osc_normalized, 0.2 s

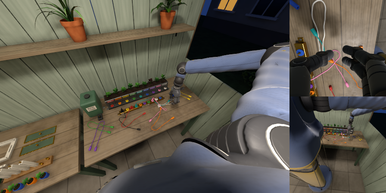R 572 -531 986, -1 0 -100, -99 11 1, 20, tips 0 -21 175, 15 21 177, -15 22 177. Base. Camera 127 -41 1736, 61 -26 -75, -40 -92 0

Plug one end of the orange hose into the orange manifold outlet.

[0.108, -0.206, -0.140, 0.005, 0.000, 0.368, 0.67, 0.000, 0.000, 0.000, 0.000, 0.000, 0.000, 0.000, 0.000, 0.000, 0.000, 0.000, 0.000]
